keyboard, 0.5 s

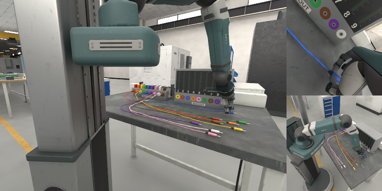R 473 245 698, 15 98 -14, 71 -1 70, 0, tips 18 35 106, 21 56 107, 6 45 63. Base. Camera 260, 0 20 98, 100 0 0

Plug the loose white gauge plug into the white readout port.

> d11 f8 s7 k5 q8 l5
